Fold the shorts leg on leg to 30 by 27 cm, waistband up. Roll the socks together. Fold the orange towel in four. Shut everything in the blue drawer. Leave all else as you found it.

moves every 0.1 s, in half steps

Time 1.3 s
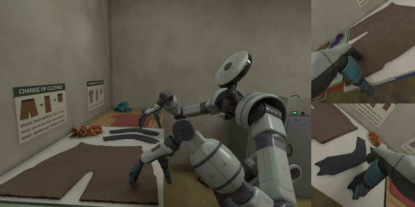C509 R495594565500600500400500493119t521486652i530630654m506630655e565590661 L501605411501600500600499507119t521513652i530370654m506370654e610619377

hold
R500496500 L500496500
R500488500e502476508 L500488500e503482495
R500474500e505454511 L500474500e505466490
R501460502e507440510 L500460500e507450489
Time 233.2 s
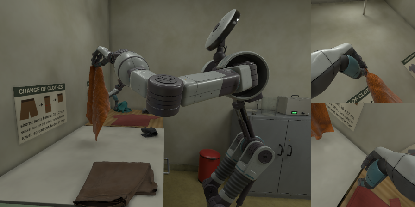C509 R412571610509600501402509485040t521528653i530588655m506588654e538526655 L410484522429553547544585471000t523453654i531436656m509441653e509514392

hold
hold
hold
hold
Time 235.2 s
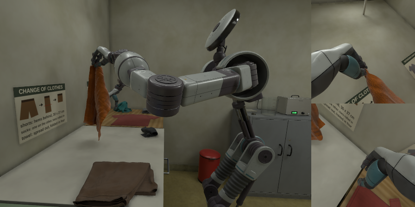C509 R412571610509600501402509485040t521528653i530588655m506588654e538526655 L410484522429553547544585471000t523453654i531436656m509441653e509514392

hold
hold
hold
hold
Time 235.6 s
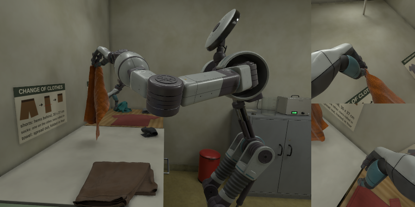C509 R412571610509600501402509485040t521528653i530588655m506588654e538526655 L410484522429553547544585471000t523453654i531436656m509441653e509514392

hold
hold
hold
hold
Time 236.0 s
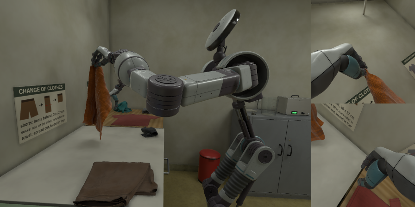C509 R412571610509600501402509485040t521528653i530588655m506588654e538526655 L410484522429553547544585471000t523453654i531436656m509441653e509514392

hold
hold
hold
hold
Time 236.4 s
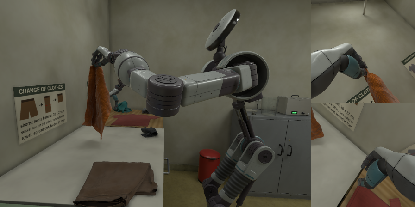C509 R412571610509600501402509485040t521528653i530588655m506588654e538526655 L410484522429553547544585471000t523453654i531436656m509441653e509514392

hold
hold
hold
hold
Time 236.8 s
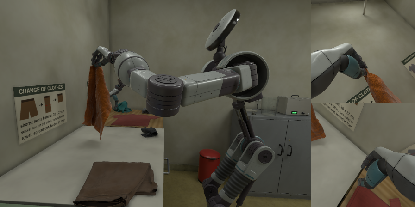C509 R412571610509600501402509485040t521528653i530588655m506588654e538526655 L410484522429553547544585471000t523453654i531436656m509441653e509514392

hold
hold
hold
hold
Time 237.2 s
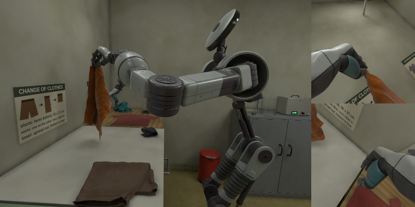C509 R412571610509600501402509485040t521528653i530588655m506588654e538526655 L410484522429553547544585471000t523453654i531436656m509441653e509514392

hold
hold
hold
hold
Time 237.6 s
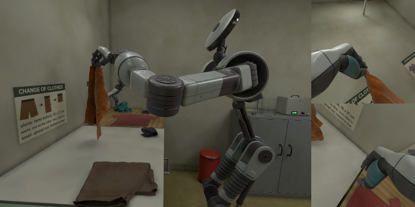C509 R412571610509600501402509485040t521528653i530588655m506588654e538526655 L410484522429553547544585471000t523453654i531436656m509441653e509514392

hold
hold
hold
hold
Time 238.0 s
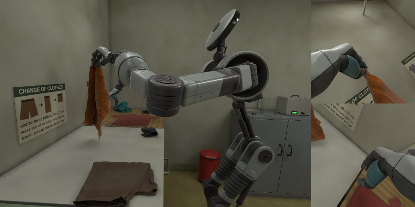C509 R412571610509600501402509485040t521528653i530588655m506588654e538526655 L410484522429553547544585471000t523453654i531436656m509441653e509514392

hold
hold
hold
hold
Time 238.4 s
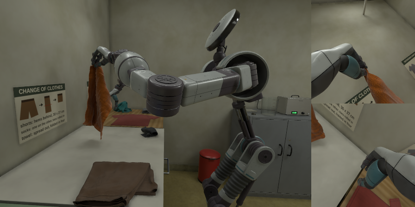C509 R412571610509600501402509485040t521528653i530588655m506588654e538526655 L410484522429553547544585471000t523453654i531436656m509441653e509514392

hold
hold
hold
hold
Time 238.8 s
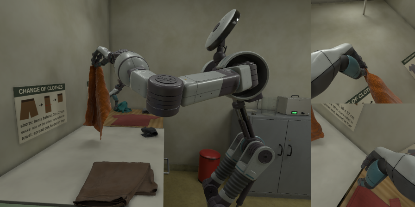C509 R412571610509600501402509485040t521528653i530588655m506588654e538526655 L410484522429553547544585471000t523453654i531436656m509441653e509514392

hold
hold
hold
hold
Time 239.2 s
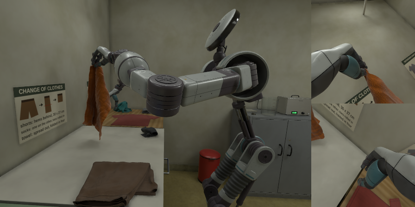C509 R412571610509600501402509485040t521528653i530588655m506588654e538526655 L410484522429553547544585471000t523453654i531436656m509441653e509514392

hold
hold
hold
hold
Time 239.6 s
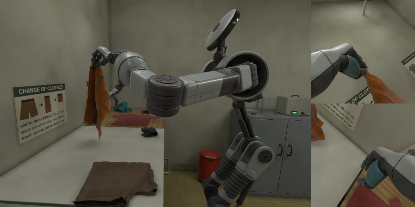C509 R412571610509600501402509485040t521528653i530588655m506588654e538526655 L410484522429553547544585471000t523453654i531436656m509441653e509514392

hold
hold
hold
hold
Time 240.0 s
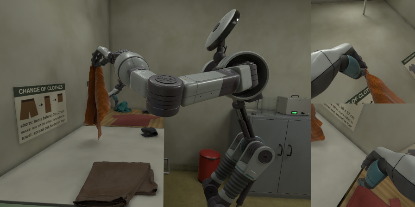C509 R412571610509600501402509485040t521528653i530588655m506588654e538526655 L410484522429553547544585471000t523453654i531436656m509441653e509514392

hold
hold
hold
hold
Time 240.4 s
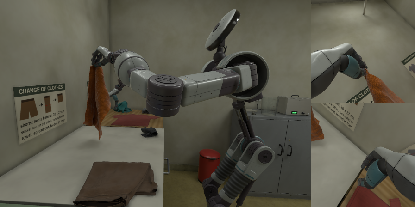C509 R412571610509600501402509485040t521528653i530588655m506588654e538526655 L410484522429553547544585471000t523453654i531436656m509441653e509514392

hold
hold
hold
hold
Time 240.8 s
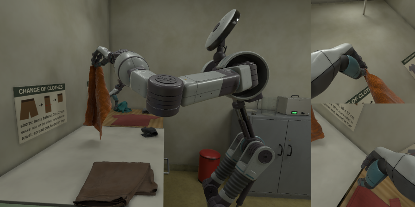C509 R412571610509600501402509485040t521528653i530588655m506588654e538526655 L410484522429553547544585471000t523453654i531436656m509441653e509514392

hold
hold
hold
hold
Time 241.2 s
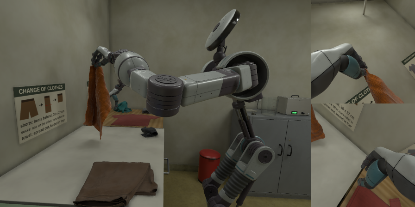C509 R412571610509600501402509485040t521528653i530588655m506588654e538526655 L410484522429553547544585471000t523453654i531436656m509441653e509514392

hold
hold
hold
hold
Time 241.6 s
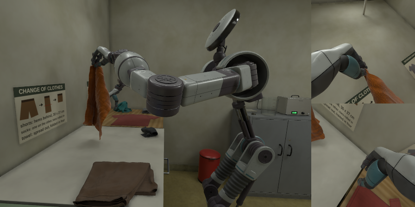C509 R412571610509600501402509485040t521528653i530588655m506588654e538526655 L410484522429553547544585471000t523453654i531436656m509441653e509514392

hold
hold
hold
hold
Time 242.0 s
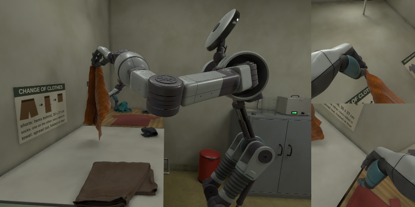C509 R412571610509600501402509485040t521528653i530588655m506588654e538526655 L410484522429553547544585471000t523453654i531436656m509441653e509514392

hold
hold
R498496486495498497500t500498500i500502500m500502500 L505500494500506500500
R494494475489496497500t500495500i500506500m500505500 L507498488500514500500
R493490462484496496500t500491500i500509500m500509500 L509496481500518500500
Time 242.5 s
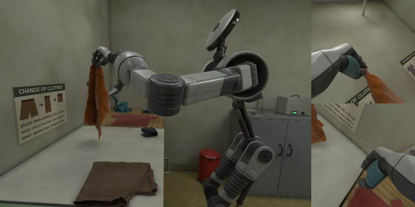C509 R411570607510599497402509483044t521526653i530590655m506590654e537526654 L411483522431553550543585469000t523453654i531435656m509441653e511513390

R492490459482496495500t500492501i500508500m500508500 L510496478500518500500
R493488454480494496500 L513496480500520500500
R491490455478494496500 L513496480500522500500
R490490451477494494500t500499500 L513496480500526500500
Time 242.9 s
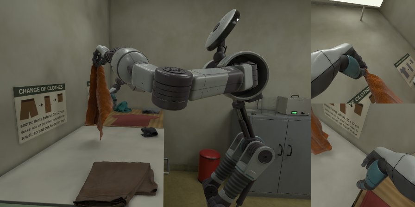C509 R410568598513598484403510479059t521518654i530598655m506598654e534528650 L413483518438552559538585464000t523453654i531435656m509441654e515506383

R489490449477492492500e476506476 L514496477500526500500
R490488445475492493500e476506476 L513496473499526498500
R490486445474492495500 L515496473499528498500
R489484441474492495500 L514490471500528500500e529382485
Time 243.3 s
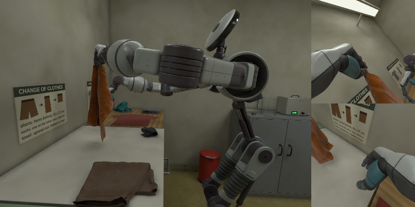C509 R408565586519593469405510472060t521518653i530598655m506598654e529530645 L416482514450552569530585458000t523453654i531435656m509441654e520489377

R489488443473492493500 L514494471499528498500e522404496
R489490441473492493500 L515498473498528499500e517420501
R487492441473492493500 L513500473498528499500
R486488439473492493500 L513496475499528498500
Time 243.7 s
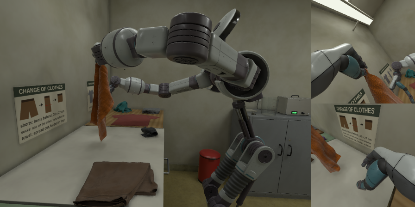C509 R406563574525585454407508465060t521518653i530598655m506598654e524533638 L420481508463552577522585453000t523453654i531435656m509441654e524473376

R487488441473494493500 L514496477499528498500
R489490443473494493500 L514496477498528499500
R490490445475494495500 L514494477498526499500
R491492448477492494500 L513496480498526499500
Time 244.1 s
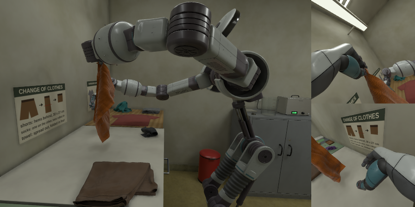C509 R404560563531575442409506460060t521518653i530598655m506598654e519536629 L423480504477552582514585449000t523453654i531435656m509441654e524468378

R490492451477494494500 L511498482500524500500
R488490453478494496500 L509496483500522500500
R491494457480494496500 L508498483500520500500
R492492461482494497500 L508494485500518500500
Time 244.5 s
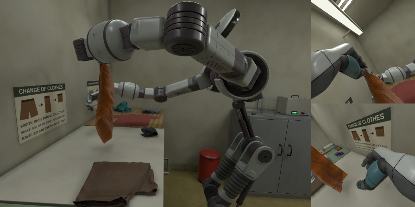C509 R402558552537563432411502454060t521518653i530598655m506598654e515539620 L426479500491553585505585448000t523453654i531435656m509441654e522467380

R494494466486496496500 L507498489499516498500
R496496478491498497500 L507498494
L503498497500504500500
hold
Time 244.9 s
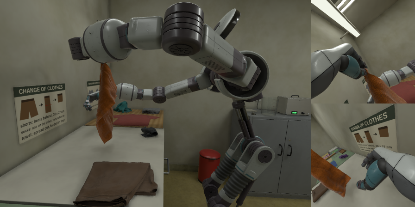C509 R401557547539557428412501452060t521518653i530598655m506598654e513540615 L428479498498553585502585447000t523453654i531435656m509441654e521467382

L500500500500502500500
hold
hold
hold
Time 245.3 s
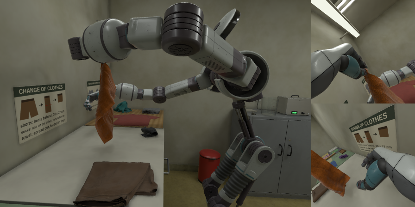C509 R401557547539557428412501452060t521518653i530598655m506598654e513540615 L428479498498553585501585447000t523453654i531435656m509441654e520467382

hold
hold
L501498502
hold
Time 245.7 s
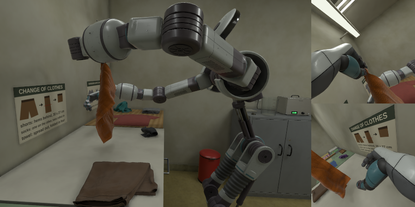C509 R401557547539557428412501452060t521518653i530598655m506598654e513540615 L428479498498553585501585447000t523453654i531435656m509441654e520467382

hold
hold
hold
hold
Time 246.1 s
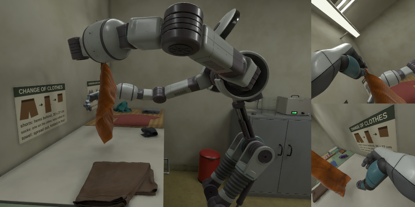C509 R401557547539557428412501452060t521518653i530598655m506598654e513540615 L428479498498553585501585447000t523453654i531435656m509441654e520467382

hold
hold
hold
hold
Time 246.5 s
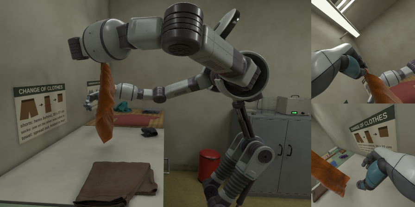C509 R401557547539557428412501452060t521518653i530598655m506598654e513540615 L428479498498553585501585447000t523453654i531435656m509441654e520467382

hold
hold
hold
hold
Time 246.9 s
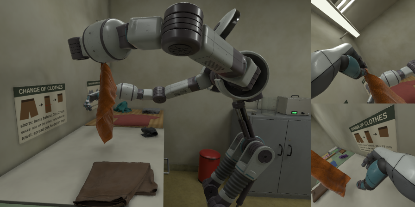C509 R401557547539557428412501452060t521518653i530598655m506598654e513540615 L428479498498553585501585447000t523453654i531435656m509441654e520467382

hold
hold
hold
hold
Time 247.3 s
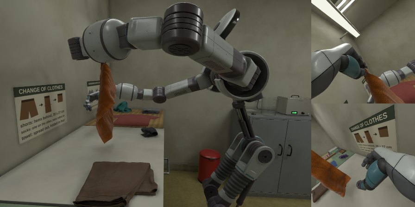C509 R401557547539557428412501452060t521518653i530598655m506598654e513540615 L428479498498553585501585447000t523453654i531435656m509441654e520467382

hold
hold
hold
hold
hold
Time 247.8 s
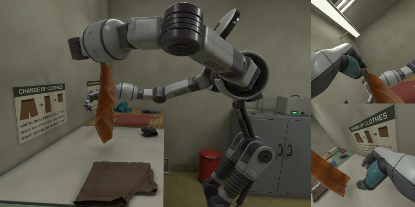C509 R401557547539557428412501452060t521518653i530598655m506598654e513540615 L428479498498553585501585447000t523453654i531435656m509441654e520467382

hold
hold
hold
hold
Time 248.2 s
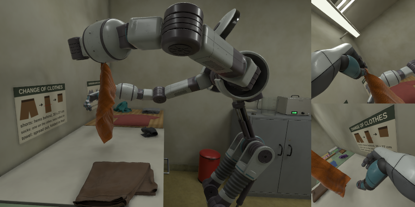C509 R401557547539557428412501452060t521518653i530598655m506598654e513540615 L428479498498553585501585447000t523453654i531435656m509441654e520467382

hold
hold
R507502496500498500500 L504500499500502500500
R512504490500494500500e499502504 L508500498500506500500
R517506487500492500500e498502501 L510500499500508500500e496494507
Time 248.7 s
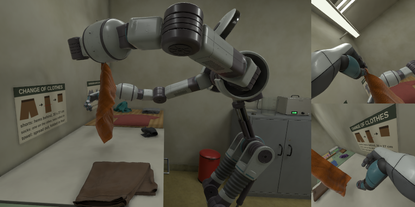C509 R402557546540558429413501452060t521518653i530598655m506598654e513540616 L428479498499553585501585447000t523453654i531435656m509441654e520467382

R516506485498490501500e497504497 L508500500500508500500
R518504482498490501500 L511496501500510500500
R521510481499488498500 L512504498498512501500
R523508481499488498500 L512500498500512500500
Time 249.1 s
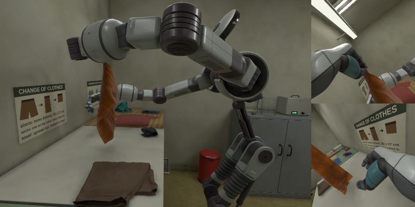C509 R406559543545557431416500446060t521518653i530598655m506598654e513541615 L431479498504553585498585447000t523453654i531435656m509441654e519466384

R523508481498486499500 L512498498500512500500
R525512480498486499500 L514502498500512500500
R525510478498486499500 L513500500500512500500
R524508476499486498500 L513500500500512500500
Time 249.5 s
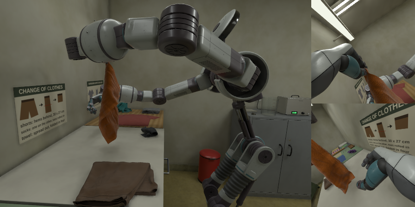C509 R412560539552556435422500437060t521518653i530598655m506598654e512543613 L434479498512553584493585448000t523453654i531435656m509441654e518467385

R526510476499486498500 L515498500500514500500
R527510477499486498500 L515498500500514500500
R525512480498486501500 L515500500500514500500
R525510478498486501500 L515500500500512500500
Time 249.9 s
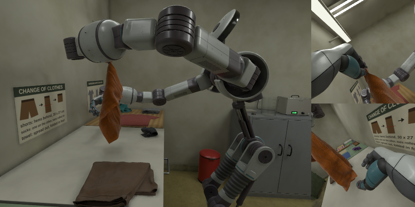C509 R417563534559555440429500430060t521518653i530598655m506598654e512545610 L437478498519553583488585449000t523453654i531435656m509441654e516467388

R523508479499488498500 L512500498500512500500
R523508479499488498500 L512500498500512500500
R521508481499488498500 L513500500500512500500e493492512
R520508482498488499500 L513500500498510499500
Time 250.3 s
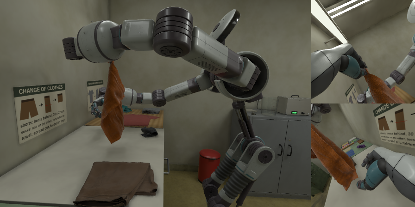C509 R422564531563554444434500425060t521518653i530598655m506598654e511546607 L440478497525553581484585450000t523453654i531435656m509441654e514467389

R518506484498490499500 L511498501498510499500
R517506487500492500500 L508502500500508500500
R515506487500492500500 L506502500500508500500
R510502491 L504500499t503462482
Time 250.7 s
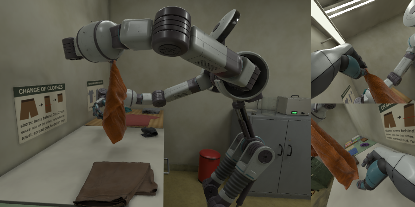C509 R426565528567554449440500420060t521518653i530598655m506598654e511547606 L442479497530553579481585450000t523453654i531435656m509441654e513466391

hold
hold
hold
hold
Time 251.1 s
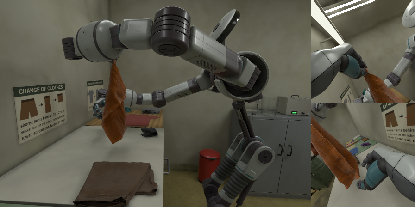C509 R426566527568553449440500420060t521518653i530598655m506598654e511547605 L442479497531553579481585450000t523453654i531435656m509441654e513466391

hold
R500500500
hold
hold
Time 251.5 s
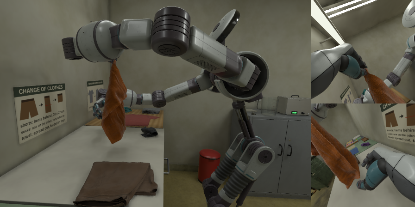C509 R426566527568553449440500420060t521518653i530598655m506598654e511547605 L442479497531553579481585450000t523453654i531435656m509441654e513466391

hold
hold
hold
hold
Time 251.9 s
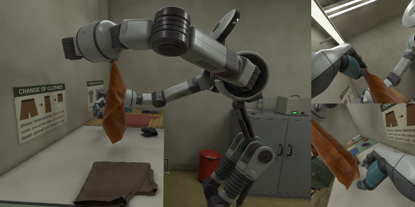C509 R426565527568553449440500420060t521518653i530598655m506598654e511547605 L442479497531553579481585450000t523453654i531435656m509441654e513466391

hold
hold
R510506491t500502500i500498500m500498500
R521514481t500505500i500495500m500495500e512514511
R529522472t501509499m500497499e517522514
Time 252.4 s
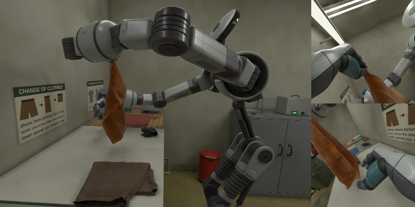C509 R428567525568553449440500420056t521519653i530596655m506596654e512549606 L442479497531553579481585450000t523453654i531435656m509441654e513466392

R533520471t500501500i500499500m500499500
R535526469t500501500i500498500m500499500
R535526469499500498500t500512498i500491498m500495499
R531520470t499500500i500499500m500499500
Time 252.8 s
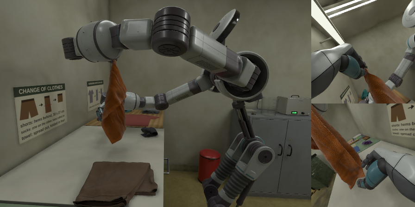C509 R434571520568553449440500420051t522523653i530593655m506594654e516554608 L442479497531553579481585450000t523453654i531435656m509441654e513466392

R526518476t500498500
R514510485
hold
R500500500
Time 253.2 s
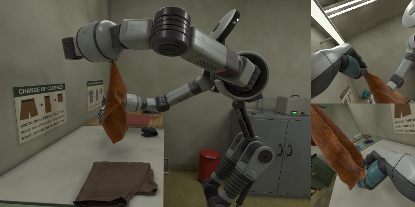C509 R439574516568553449440500420049t521524653i530593655m506594654e518557609 L442479497531553579481585450000t523453654i531435656m509441654e513466392

hold
hold
Rt500501500i500499500m500499500
Rt500505500i500495500m500496500
